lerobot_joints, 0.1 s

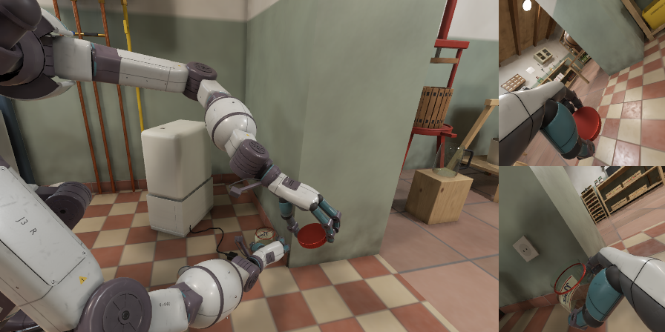R joints 76 14 -65 61 44 9 62, 845 159 142, 13 90 -41, 99 -10 10, 81, tips 21 6 153, 30 106 154, 6 108 154. L joints 130 24 -110 101 10 -40 72, 862 -142 405, 41 -11 -91, -61 71 -35, 67, tips 23 -14 153, 31 -104 155, 5 -99 154. Torso joints 8. Camera 558 -639 799, 23 90 -36, 97 -24 3
{"right_j1.pos": 76.2, "right_j2.pos": 14.4, "right_j3.pos": -64.7, "right_j4.pos": 60.8, "right_j5.pos": 43.6, "right_j6.pos": 8.6, "right_j7.pos": 62.5, "right_grip.pos": 68, "right_thumb_x.pos": 21.4, "right_thumb_y.pos": 6.0, "right_thumb_z.pos": 153.0, "right_index_x.pos": 29.8, "right_index_y.pos": 106.5, "right_index_z.pos": 154.5, "right_middle_x.pos": 5.7, "right_middle_y.pos": 107.8, "right_middle_z.pos": 154.3, "left_j1.pos": 129.6, "left_j2.pos": 23.9, "left_j3.pos": -110.4, "left_j4.pos": 100.9, "left_j5.pos": 10.2, "left_j6.pos": -40.3, "left_j7.pos": 72.4, "left_grip.pos": 57, "left_thumb_x.pos": 23.0, "left_thumb_y.pos": -13.6, "left_thumb_z.pos": 153.3, "left_index_x.pos": 31.2, "left_index_y.pos": -104.4, "left_index_z.pos": 154.8, "left_middle_x.pos": 5.0, "left_middle_y.pos": -98.5, "left_middle_z.pos": 153.9, "t1.pos": 8.2}

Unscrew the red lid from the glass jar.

{"right_j1.pos": 76.2, "right_j2.pos": 11.8, "right_j3.pos": -65.0, "right_j4.pos": 58.7, "right_j5.pos": 43.8, "right_j6.pos": 8.0, "right_j7.pos": 62.5, "right_grip.pos": 55, "right_thumb_x.pos": 24.5, "right_thumb_y.pos": 54.9, "right_thumb_z.pos": 145.0, "right_index_x.pos": 28.8, "right_index_y.pos": 77.3, "right_index_z.pos": 151.5, "right_middle_x.pos": 5.8, "right_middle_y.pos": 92.2, "right_middle_z.pos": 151.4, "left_j1.pos": 131.5, "left_j2.pos": 26.5, "left_j3.pos": -110.9, "left_j4.pos": 105.1, "left_j5.pos": 11.6, "left_j6.pos": -42.3, "left_j7.pos": 72.5, "left_grip.pos": 44, "left_thumb_x.pos": 24.4, "left_thumb_y.pos": -41.5, "left_thumb_z.pos": 149.3, "left_index_x.pos": 29.5, "left_index_y.pos": -83.5, "left_index_z.pos": 152.8, "left_middle_x.pos": 5.5, "left_middle_y.pos": -91.4, "left_middle_z.pos": 153.1, "t1.pos": 7.9}
